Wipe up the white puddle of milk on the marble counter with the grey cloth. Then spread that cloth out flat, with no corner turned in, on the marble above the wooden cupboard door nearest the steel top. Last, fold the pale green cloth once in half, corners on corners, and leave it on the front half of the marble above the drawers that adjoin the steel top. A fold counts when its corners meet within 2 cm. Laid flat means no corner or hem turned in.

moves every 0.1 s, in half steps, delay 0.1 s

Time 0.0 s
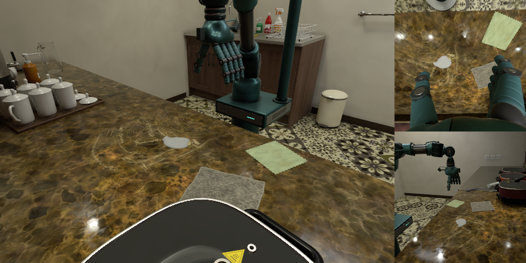C529 R509550434500600500572500431126t500424645i535574647m512574647r488574647l465574647

hold
R500510486500498500500t500503500i500496500m500496500r500496500l500496500
R503528463499494501500t500504500i500495500m500495500r500495500l500495500
R505546439496490501500t500504500
R505558422494486503500t500504500i500496500m500496500r500496500l500496500
R504566412494484503500i500496500m500496500r500496500l500496500
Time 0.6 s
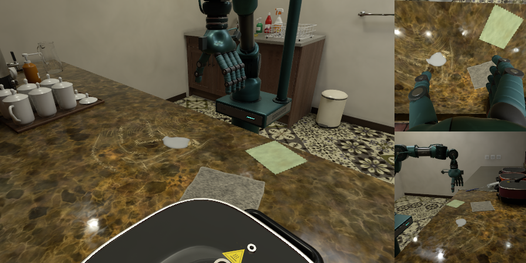C529 R510556425499600498575499434122t500428645i535568647m512568647r488568647l465568647

R505568408494484503500t500503500i500496500m500496500r500496500l500496500
R505566411493484501500t500503499
R507566412493484501500t500503499
R504566412493484501500t500503501i500499500m500499500r500499500l500499500
R504566412494486503500t500499500i500500499m500500499r500500499l500500499
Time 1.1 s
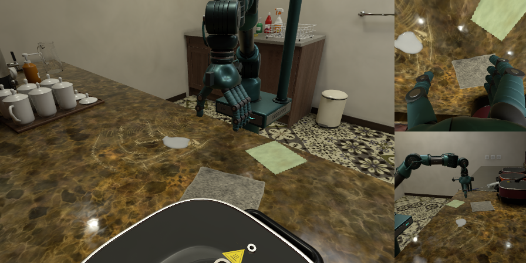C529 R512574401498600493584498447113t500433645i535564647m512564647r488564647l465564647

R504566412494486503500t500502501i500500499m500500499r500500499l500500499
R505568411493484501500t500501500i500501500m500501500r500501500l500501500
R504560421493486501500t500501499
R505548434494488503500
R503532455496492501500
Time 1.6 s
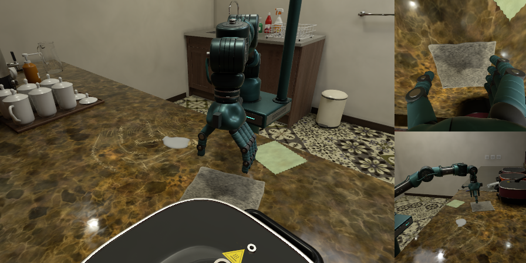C529 R513591379498599489591497458112t500434645i535564647m512564647r488564647l465564647

hold
R499502496
R500500500
hold
R499506499
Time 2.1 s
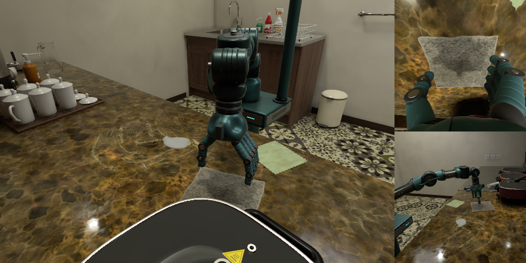C529 R513594375498599487592497461112t500434644i535564647m512564647r488564647l465564647

R497522494
R497536491
R496540490
R497540491
R496538493
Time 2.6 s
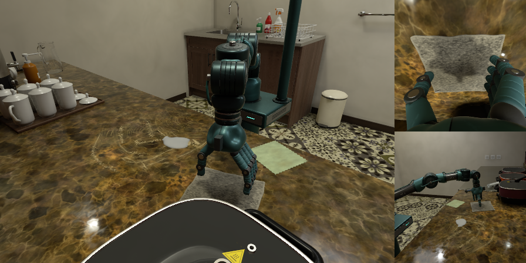C529 R512602373498599487592497461112t500434644i535564647m512564647r488564647l465564647

R499526496
R499512499
hold
hold
R500500500
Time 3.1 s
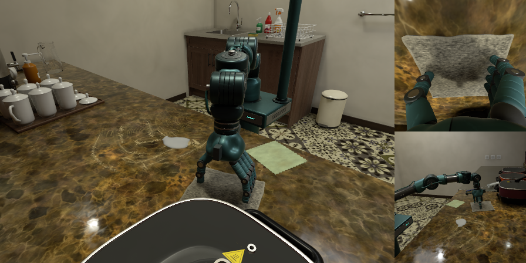C529 R512606372498599487592497461112t500434644i535564647m512564647r488564647l465564647

R500502500
R500506500
R499510499
R500510497
R500510497
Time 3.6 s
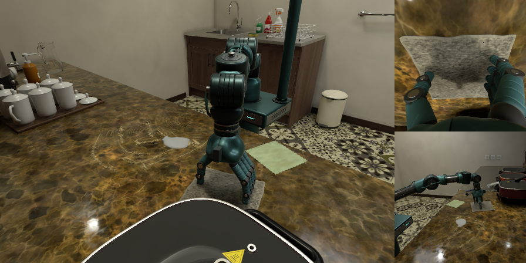C529 R512607372498599487592497461112t500434644i535564647m512564647r488564647l465564647

R500510500
R491512508
R479512524503500500500i500499500
R466512542506500500500
R456514557507500499500i500496501
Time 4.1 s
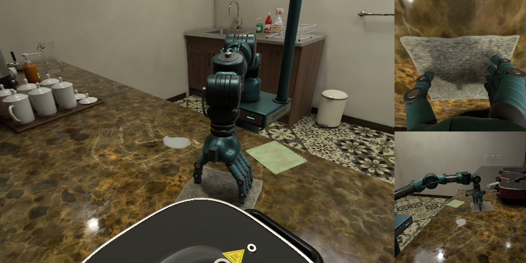C529 R509608375498599488592497461112t500434644i535567646m512564647r488564647l465564647

R450514569510500499500i500495501
R447514572511500497500i500494502
R450514572511500497500t500499501i500493502
R455512569510500499500m500499500
R461512566507500499500t500500501i500494502
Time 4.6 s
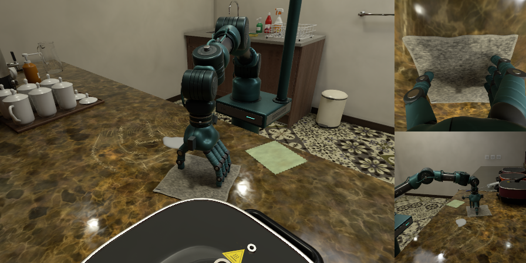C529 R497608392500600496592499461113t500433644i535566646m512565647r488564647l465564647

R465512565507502499500i500494502m500498500
R471510562i500494501
R475510561503500500500
R480510562r500499500
R481510563i500497501l500499500
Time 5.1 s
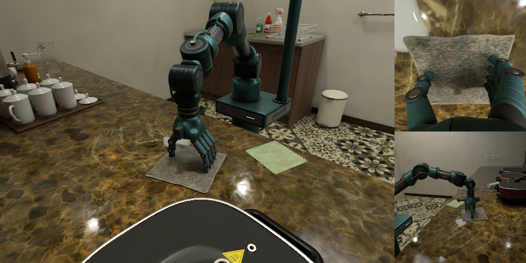C529 R489608408500600499592499460113t500433645i535562647m512564646r488565647l465565647

R485510562t500501500i500498501
R489510564i500499501
R492510564
R494508565
R494508565
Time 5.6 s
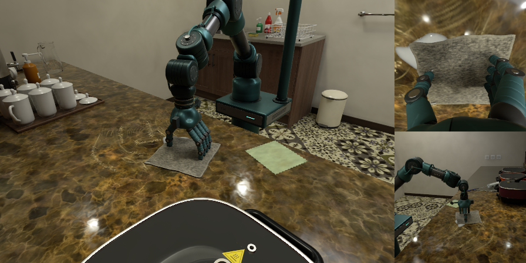C529 R485608424500600499592499460112t500433644i535564647m512564646r488564647l465564647

R494510565i500498500
R494510559
R494508554m500500501
R494508540
Ri500499501r500499500l500499500
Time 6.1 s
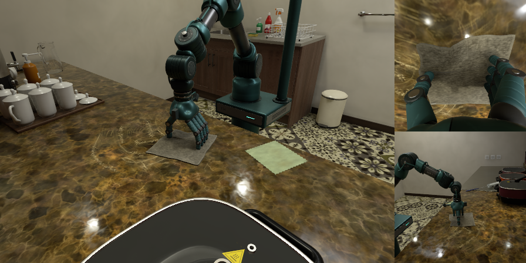C529 R483608438500600499592499460112t500434644i535563647m512564647r488564647l465564647

Rm500499500
hold
hold
Ri500499500
Rm500499500
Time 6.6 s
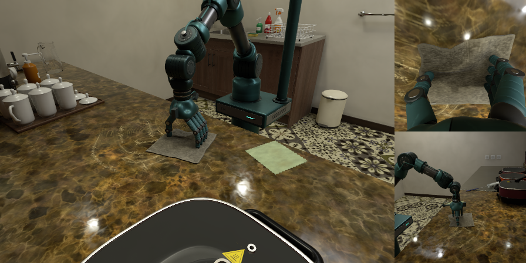C529 R483608439500600500592499460112t500434644i535563647m512565647r488564646l465564647

R496510513501504501500
R488510528501512501500i500500501
R474508536500520500500i500499500
R457508533500530500500
R446508519501536501500
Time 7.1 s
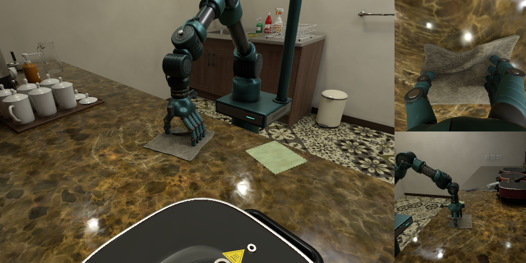C529 R479608444500600499587499451112t500434644i535565647m512565646r488564646l465564646

R439508501503538500500
R445508478500538500500t500499500i500499501m500498501
R458508460500538500500
R479510447501536501500
R502510442501536501500
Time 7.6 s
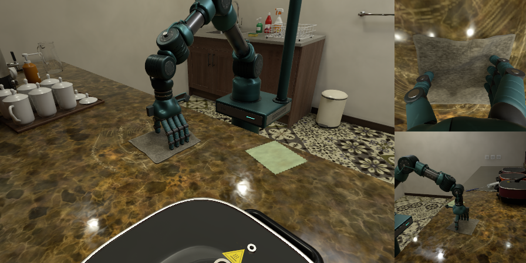C529 R467608440501600500566500425112t500433644i535564647m512564647r488564646l465564646

R525510445500536500500m500499500
R543510458501536501500
R554510478501538501500
R564510499501538501500t500502500m500501500
R556508523501536501500
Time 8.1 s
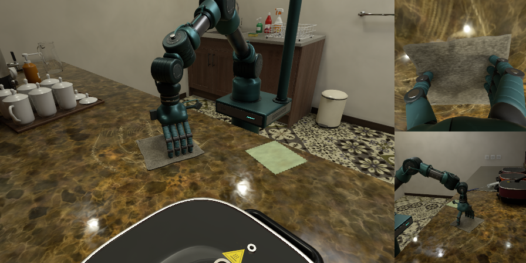C529 R475608430500600499537499407113t500432644i535563647m512563647r488563646l465564646

R545508543503536500500m500501500r500501501
R523508555503538500500m500501500
R502508559503538500500i500499500
R480508556501538499500
R460508545501536499500t500500501r500498500l500500501
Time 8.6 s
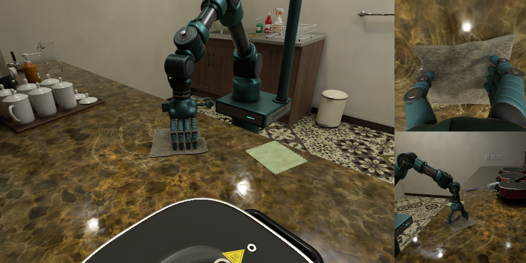C529 R482608441500600499505499400113t500435644i535565647m512565647r488566647l465564646

R447508526503538500500m500499500r500497500
R441508505503538500500t500499501i500499500
R439510487501534501500
R441510477500526500500
R441510471501516499500t500501500r500499500l500498500
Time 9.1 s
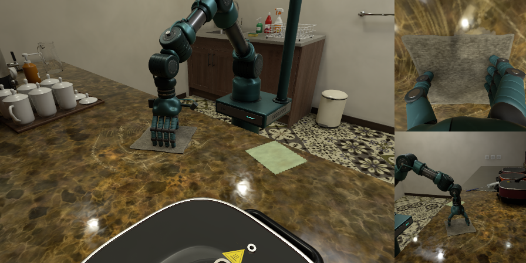C529 R468608443500600499473499404113t500432644i535563647m512564647r488564647l465565647

R442510470t500502500
R444510468
R444510468t500502500
R441510468
R442510470t500503501i500501500m500501500r500501500
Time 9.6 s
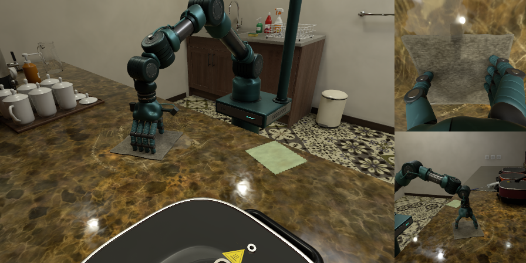C529 R453608435500600499469499405112t500433644i535563647m512563647r488563647l465563647

R444510471
R445510470
R447510471m500501500
R452510474l500501500
R465512481
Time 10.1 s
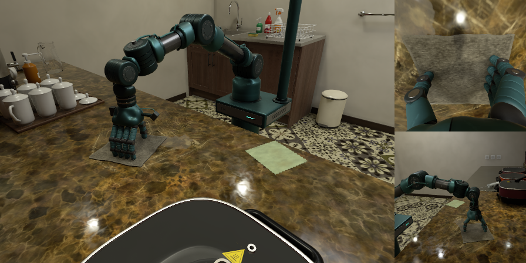C529 R439608427500600499469500405112t500434644i535564647m512564647r488564647l465564647

Rr500501500
hold
hold
R500482500t500503500i500498500m500498500r500498500l500498500
R506454500t500506500i500495500m500495500r500494500l500495500
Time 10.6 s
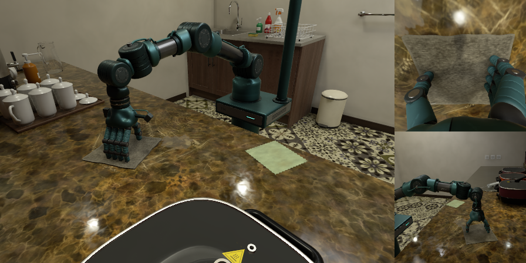C529 R435608425500600500469500405112t500434644i535564647m512564647r488564647l465564647

R530430496t500508500i500492500m500491500r500491500l500491500
R557430492500498500500t500510500i500490500m500490500r500490500l500490500
R567452491500488500500t500508500i500489500m500489500r500489500l500489500
R568480492500478500500t500507500i500488500m500489500r500489500l500489500
R584496488500474500500t500506500i500488500m500488500r500488500l500488500
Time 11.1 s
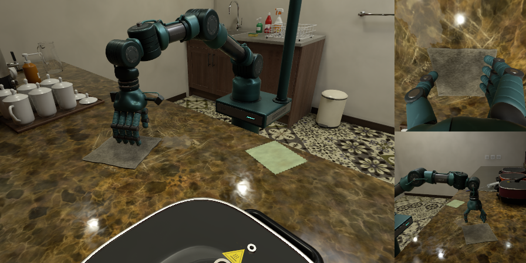C529 R447594424500600500474500403090t500443645i535551647m512551647r488551646l465552647

R601500486500476500500t500507500i500488500m500488500r500488500l500488500
R609502486501476499500t500508500i500488500m500488500r500488500l500488500
R609502486500478500500t500509499i500488500m500488500r500488500l500488500
R610500487500478500500t500510499i500488500m500488500r500488500l500488500
R609500486500476500500t500511500i500488500m500488500r500488500l500488500
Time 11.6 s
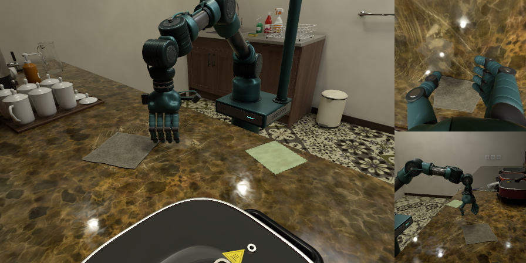C529 R474594420500600500496500400064t500452645i535534647m512534647r488534647l465534647

R608502487501476499500t500510500i500488500m500488500r500488500l500488500
R609502486501478499500t500511500i500495500m500495500r500495500l500495500
R609502486500478500500t500512500i500495500m500495500r500495500l500495500
R609502486500476500500t500512500
R608502487499476499500t500512500r500498500
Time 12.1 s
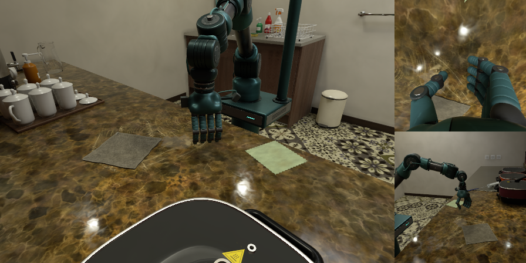C529 R503595417499600500518500402038t500465645i535522647m512522647r488522647l465522647

R609502486500478497500t500503500i500499500m500499500l500499500
R609502486501478499500t500509498i500496499m500496499r500496499l500496499
R605502487500476500500t500502500i500500499m500499500r500499500l500499500
R591500487500472500500t500505500i500501500m500501500r500501500
R576502490500474500500t500503499i500500501m500499500r500501500l500499500
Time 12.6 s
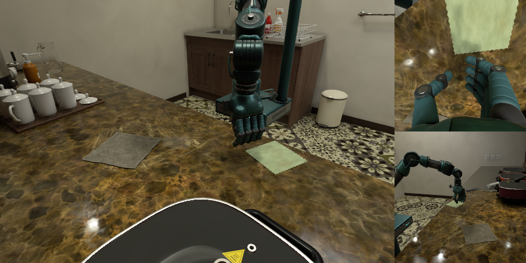C529 R532595413500600500539500408026t500474644i535519646m512519646r488519646l465519646

R582508490499482499500t500510497i500496499m500497499r500497499l500497499
R595510488t500502500i500501500m500501500r500501500l500501500
R588514487t500503500i500499500m500499500r500499500l500501500
R568514489t500498502i500503501m500502501r500502501l500503501
R537510495t500499501
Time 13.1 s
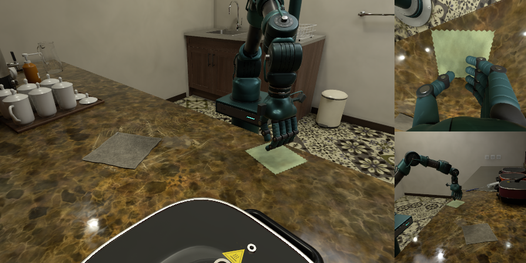C529 R554598410500600500549500413022t500479643i535519646m512518646r488519646l465519646

R513502499
Rm500501500
hold
R500504500
R500518500
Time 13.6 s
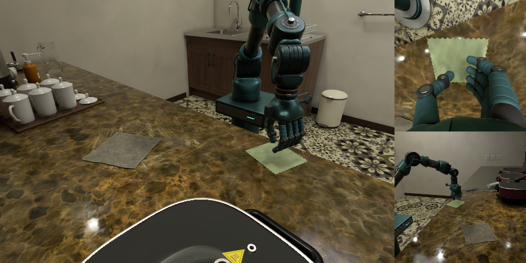C529 R557599410500600499549499413024t500478644i535520647m512520647r488520647l465520647

R503534500
R503542500
R500540500
R500526500
hold
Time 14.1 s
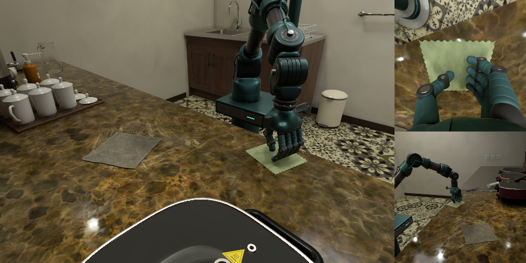C529 R557607410500600500549500413024t500478644i535520647m512520647r488520647l465520647

hold
hold
hold
R500502500
R500504500
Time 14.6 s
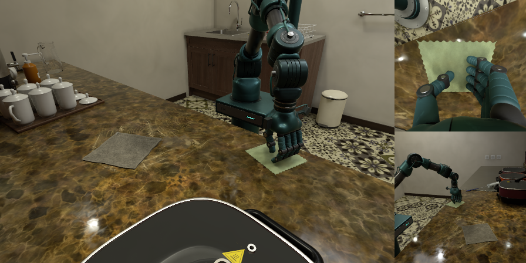C529 R558608410500600499549499413024t500478644i535520647m512520647r488520647l465520647

R500506500
R500506500
R499506501
hold
R500506500
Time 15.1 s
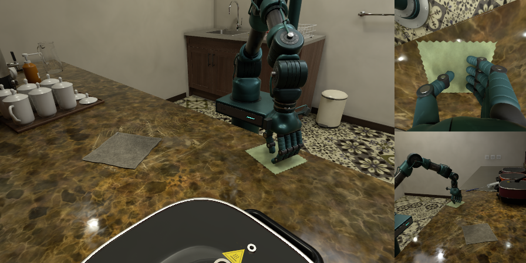C529 R558608410500600499549499413024t500478644i535520647m512520647r488520647l465520647

hold
hold
Rt500508500i500493500m500493500r500492500l500492500
Rt500513499m500491499r500491499
Rt500514499i500492500m500491499r500491499l500492500
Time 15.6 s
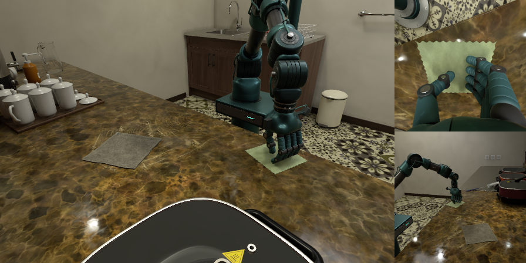C529 R558608410500600499549499413018t500480644i535517647m512517647r488517647l465517647

Ri500491499m500490498r500490498l500491499
Rt500507499i500492499m500492498r500492498
Ri500495499
hold
hold
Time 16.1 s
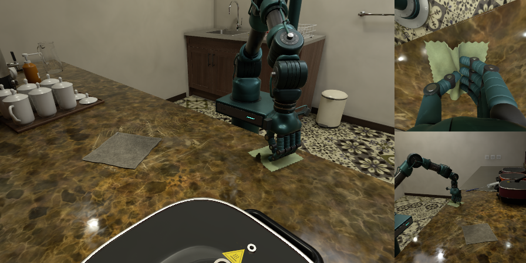C529 R558609410500600499549499413000t500492643i535507646m512506645r488507645l465507646

hold
R500484500
R500462500
R500438500
R500430500
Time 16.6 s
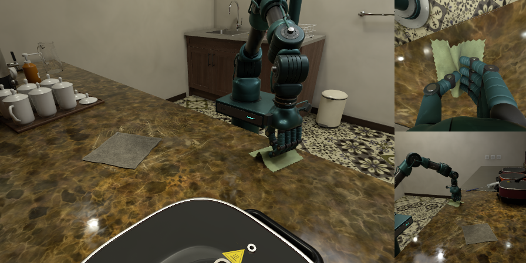C529 R558603410500600499549499413000t500492643i535507645m512506645r488506645l465506646

R500434500
R500446500
R500470500
R500490500
hold
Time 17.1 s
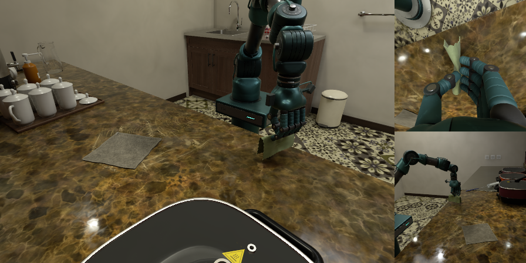C529 R558590410500600499549499413000t500492643i535507645m512506645r488506645l465506646

hold
hold
hold
hold
hold
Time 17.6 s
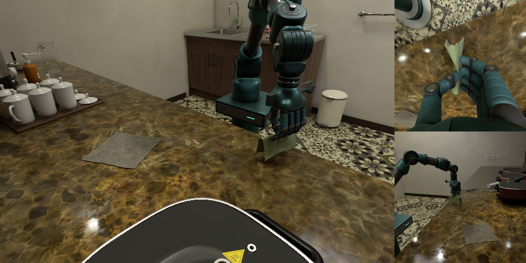C529 R558590410500600499549499413000t500492643i535507645m512506645r488506645l465506646

hold
hold
R511500503501512501500
R523500509501524501500
R532500510500532500500
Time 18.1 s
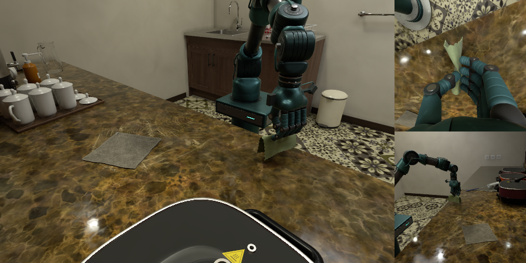C529 R559590411500600500544500410000t500492643i535507645m512506645r488506645l465506646

R535500513499536499500
R538500513500538500500
R538502513501538499500
R538502513501538499500
R538500513500536500500
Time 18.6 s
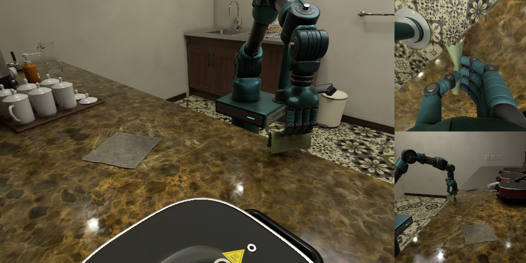C529 R569591414500600500511500401000t500492643i535507645m512506645r488506645l465506646

R538500513500536500500
R538500513500538500500
R538500513500538500500
R537500512500538500500
R538502513500538500500
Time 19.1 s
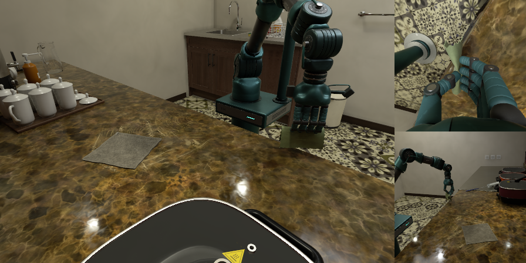C529 R579591418500600500477500403000t500492643i535507645m512506645r488506645l465506646

R538502513500538500500
R534500512500538500500
R532500510500538500500
R525502509500538500500
R521506507500534500500
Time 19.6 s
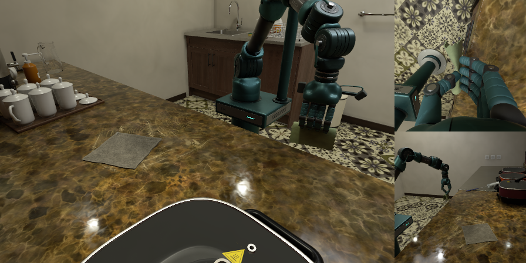C529 R588591421500600500445500417000t500492643i535507645m512506645r488506645l465506646

R524522507499526499500
R528540506499518499500
R510558493
R482566476
R457546456
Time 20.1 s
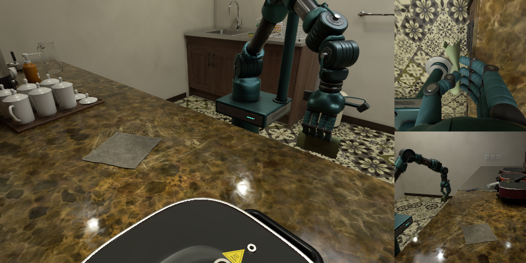C529 R592601421500600500431500428000t500492643i535507645m512506645r488506645l465506646

R443522441500500500500
R436508434
R436506434
R437504436500500500500
R437504436
